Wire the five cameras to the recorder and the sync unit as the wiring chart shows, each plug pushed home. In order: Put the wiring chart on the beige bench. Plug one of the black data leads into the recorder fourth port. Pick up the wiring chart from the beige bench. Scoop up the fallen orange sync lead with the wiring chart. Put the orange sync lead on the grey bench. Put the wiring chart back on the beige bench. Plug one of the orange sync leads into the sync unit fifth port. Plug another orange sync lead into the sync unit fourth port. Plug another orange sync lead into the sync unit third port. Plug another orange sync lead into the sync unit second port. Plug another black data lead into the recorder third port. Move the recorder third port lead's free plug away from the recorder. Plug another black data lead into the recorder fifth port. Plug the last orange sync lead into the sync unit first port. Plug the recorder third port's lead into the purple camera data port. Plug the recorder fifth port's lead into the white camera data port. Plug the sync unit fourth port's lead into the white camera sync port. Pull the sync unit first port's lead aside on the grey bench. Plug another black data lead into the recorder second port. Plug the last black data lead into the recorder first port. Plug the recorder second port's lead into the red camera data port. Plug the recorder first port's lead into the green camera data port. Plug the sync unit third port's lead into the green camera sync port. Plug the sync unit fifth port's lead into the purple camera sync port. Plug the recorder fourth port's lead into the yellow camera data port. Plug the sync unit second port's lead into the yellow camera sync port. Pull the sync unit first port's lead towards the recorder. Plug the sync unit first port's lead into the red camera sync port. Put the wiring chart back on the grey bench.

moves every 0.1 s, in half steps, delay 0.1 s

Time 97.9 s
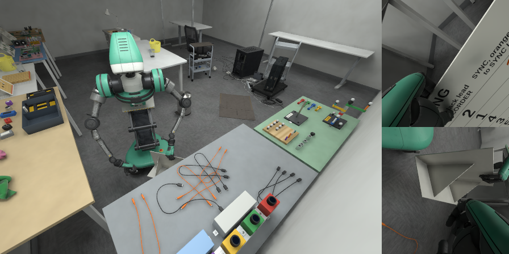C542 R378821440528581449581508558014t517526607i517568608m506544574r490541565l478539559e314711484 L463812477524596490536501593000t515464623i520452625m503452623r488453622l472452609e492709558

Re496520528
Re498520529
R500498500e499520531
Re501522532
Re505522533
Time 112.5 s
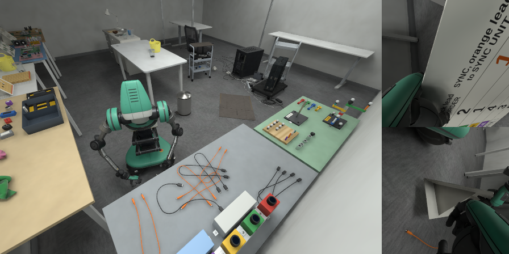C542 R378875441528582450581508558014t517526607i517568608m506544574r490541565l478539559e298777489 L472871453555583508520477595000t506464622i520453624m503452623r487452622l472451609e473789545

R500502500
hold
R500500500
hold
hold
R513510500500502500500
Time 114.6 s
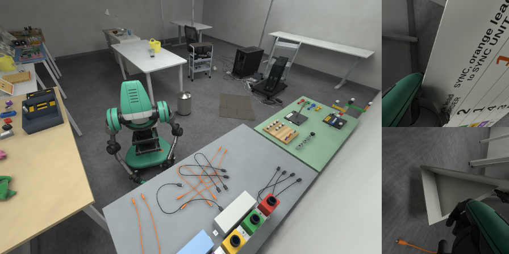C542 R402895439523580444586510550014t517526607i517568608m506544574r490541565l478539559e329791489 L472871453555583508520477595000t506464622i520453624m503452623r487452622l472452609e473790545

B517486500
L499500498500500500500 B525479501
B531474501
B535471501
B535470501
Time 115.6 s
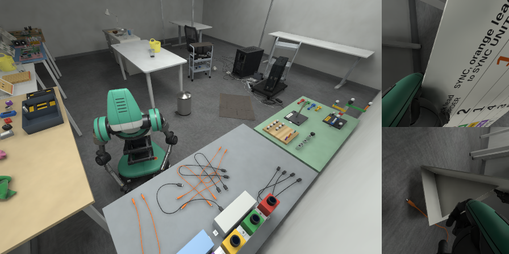C542 R389895409523580445586510551014t517526607i517568608m506544574r490541565l478539559e317791460 L459872423555583509520477595000t506465623i520453624m503452623r487452622l472452609e460790517

hold
hold
hold
hold
L506498500503500499500
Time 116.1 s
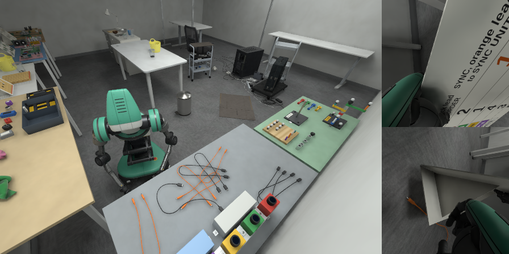C542 R389895408523580444586510551014t517526607i517568608m506544574r490541565l478539559e317791458 L459871423555583508520477595000t506465623i520453624m503452623r487452622l472452609e460790515

R500498500 L513500500506502500500
L517504499508502500500
L517506499509502499500m502506497r501505497l502502499
L515508498509502499500
L515510500509502499500
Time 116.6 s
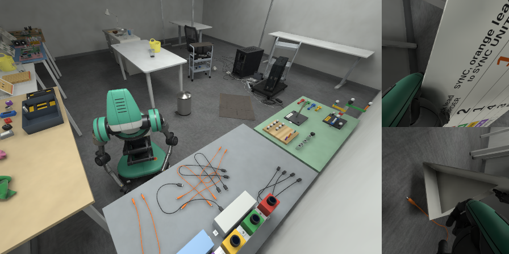C542 R389895408523580444586510551014t517526607i517568608m506544574r490541565l478539559e316791458 L462873423556582512521472594000t506464623i520453624m504452623r487452622l473452609e461789513

L515510498507502498500
L515514500507502498500
L513514500509504499500
L513516500509504499500
L511516499509502497500
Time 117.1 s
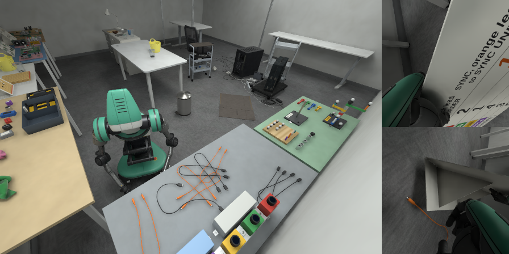C542 R389895408523580444586510551014t517526607i517568608m506544574r490541565l478539559e316791458 L466876423557581517523465591000t506465623i520453624m506452623r487452622l473452609e462789509

L511518499508502496500
L509518499508502496500
L508518500508504496500
L505516497508504496500
L506516500508504496500
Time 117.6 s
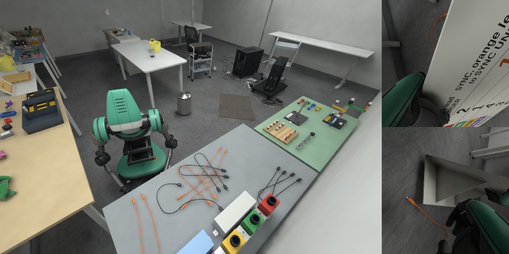C542 R389895408523580444586510551014t517526607i517568608m506544574r490541565l478539559e316791458 L468881423560577521524458588000t506465623i520453624m506452623r487452622l473452609e461789504

L504516499507502498500
L503514499
L500508500t506467484m499506496
L500502500
hold
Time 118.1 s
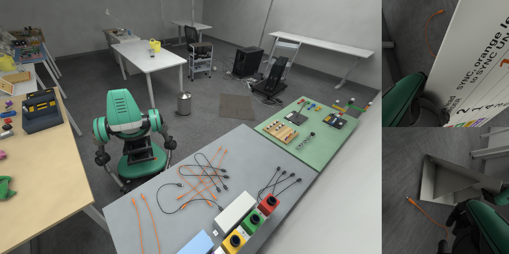C542 R389895408523580444586510551014t517526607i517568608m506544574r490541565l478539559e316791458 L469885423561576523524454586000t506465623i520453624m505452623r487452621l473452609e459790500

Lm501505497r501505498
hold
L500500500
L500502500502500501500
L500504500
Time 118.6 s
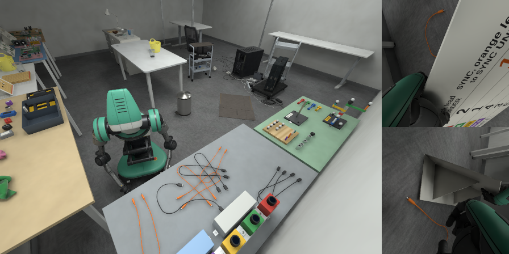C542 R389895408523580444586510551014t517526607i517568608m506544574r490541565l478539559e316791458 L469885423561576523524454586000t506465623i520453624m505452623r487452622l473452609e459790500

L500506500
L500508500
L501508503
L501510504
L503512505
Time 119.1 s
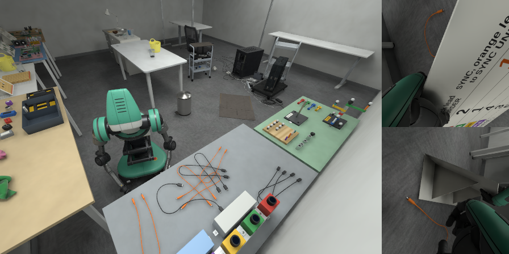C542 R389895408523580444586510551014t517526607i517568608m506544574r490541565l478539559e317791458 L469886422561575523524454586000t505465622i520453624m505452623r487452622l473452609e458790499

L502512507
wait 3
Lt508467485r502506497l500502499
hold
hold
Lr501505498
hold
hold
L503506509
L503500509
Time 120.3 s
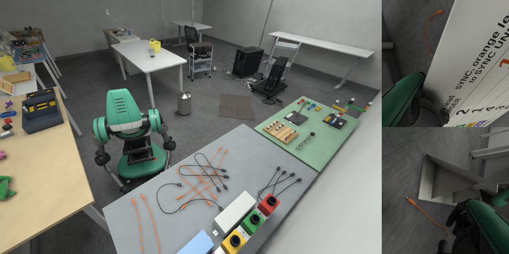C542 R389895408523580444586510551014t517526607i517568608m506544574r490541565l478539559e317791458 L469887422562575523524454586000t505464622i520453624m505452623r488452622l472452609e457790498

L505494506504498501500
L505488497504498499500t508467485l502503499
L506486487505500497500
L505486478505500497500
L503490476505500497500
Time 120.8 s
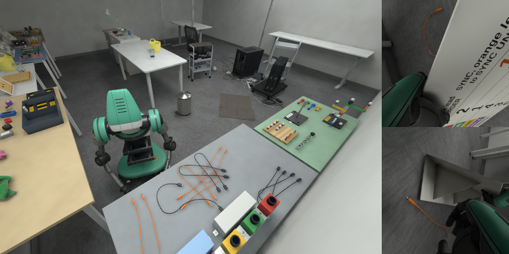C542 R389895408523580444586510551014t517526607i517568608m506544574r490541565l478539559e316791458 L470885421562574526523451584000t506465623i520453624m505452623r488452622l473452609e458790498

L503494476
L505496476505500497500
L505496476505500497500
L503496478505500497500
L502498480503500497500
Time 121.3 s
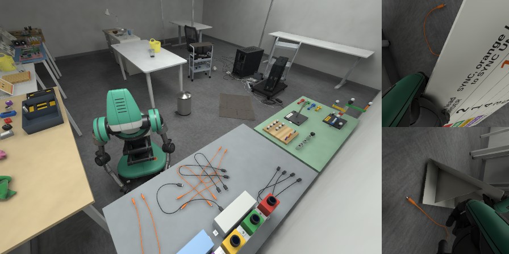C542 R389895408523580444586510551014t517526607i517568608m506544574r490541565l478539559e316791458 L471884415563572529522448582000t506465623i520453624m505452623r488452622l473453608e456788490

L503500484506500495500
L502500486
hold
hold
L500498500503500499500
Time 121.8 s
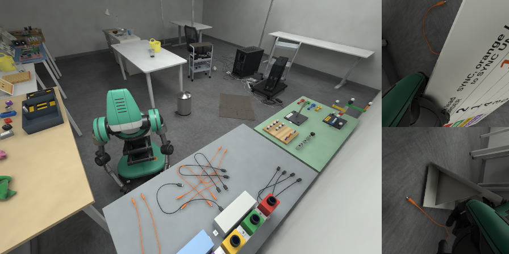C542 R389895408523580444586510551014t517526607i517568608m506544574r490541565l478539559e316791458 L471884412565570531521445581000t506465623i520453624m505452623r488452622l473453608e453787484

hold
Lt508467484i498519489l500501500
hold
hold
L499500497i498518490
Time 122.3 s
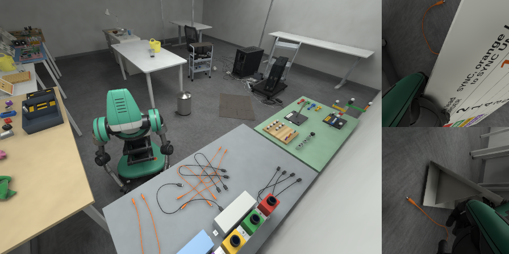C542 R389895408523580444586510551014t517526607i517568608m506544574r490541565l478539559e316791458 L471884412565569531521444580000t506465623i521453624m505452623r488452622l473453609e453787483

L500500494503500499500
L499500491505500497500
L497500491
L496500492504500499500i498519489
L498500493504500499500
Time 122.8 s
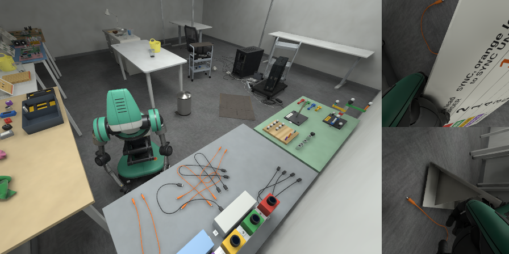C542 R389895408523580444586510551014t517526607i517568608m506544574r490541565l478539559e316791458 L471885411566568533520442579000t506464623i520453624m505452623r488452622l473453609e451786480

L498498493505500497500
L498500493505500497500
hold
Li498518490l501501499
hold
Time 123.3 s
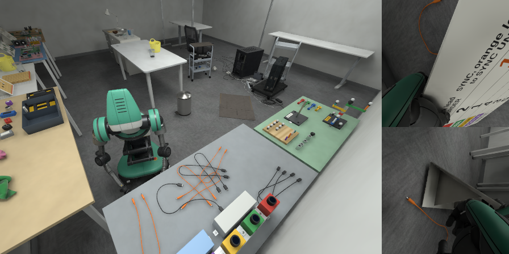C542 R389895408523580444586510551014t517526607i517568608m506544574r490541565l478539559e316791458 L471885409566566535520440577000t506464623i521453624m505452623r488452622l473453609e448784475

hold
hold
L500502500i498519489r501506497
L500504500
L500504500
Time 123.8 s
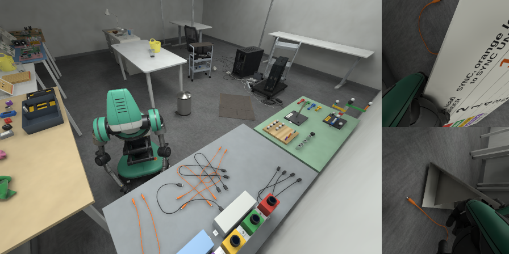C542 R389895408523580444586510551014t517526607i517568608m506544574r490541565l478539559e316791458 L471885409566566535520440577000t506464623i521453624m505452623r488452622l473453608e448784475

hold
Li498518490
hold
hold
L500500500
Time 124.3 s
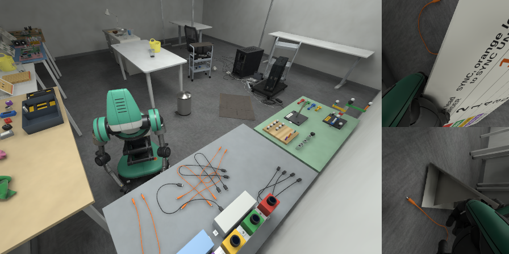C542 R389895408523580444586510551014t517526607i517568608m506544574r490541565l478539559e316791458 L471886409566566535520440577000t506464623i520452624m505452623r488452622l473453608e447784474

L500502500t508467484i498519489
hold
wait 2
Li498518490
hold
hold
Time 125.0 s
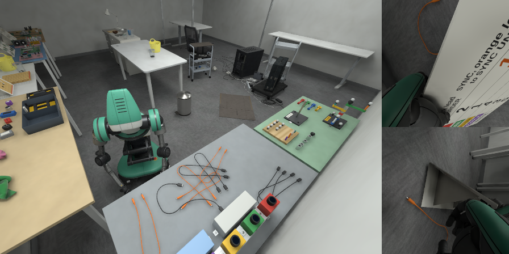C542 R389895408523580444586510551014t517526607i517568608m506544574r490541565l478539559e316791458 L471886409566566535520440577000t507464623i521452624m505452623r488452622l473453608e447783473

L500500500
L500502500i498519489l500501500
hold
hold
Li498518490
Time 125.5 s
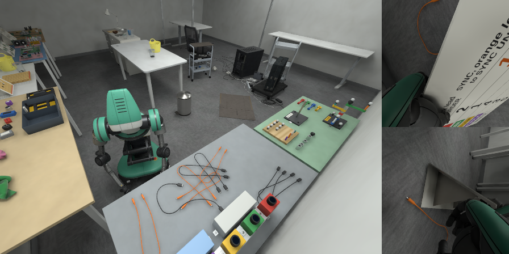C542 R389895408523580444586510551014t517526607i517568608m506544574r490541565l478539559e316791458 L471887409566566535519440577000t507464623i521452624m505452623r488452622l473453609e446783472

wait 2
L497500501
L494500500
L491500501
L489498501
L491498503
L491498501
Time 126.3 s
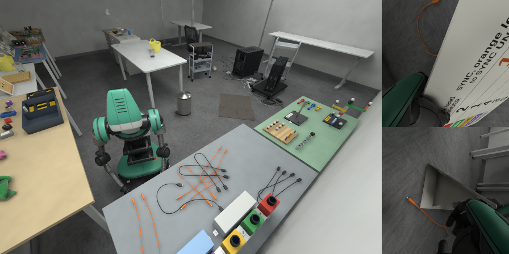C542 R389895408523580444586510551014t517526607i517568608m506544574r490541565l478539559e317791458 L469887409566566535520440577000t506464623i521452624m505452623r488452622l473453609e446783473

L493498502
L493498502
L493498502
L493498502
L491498501
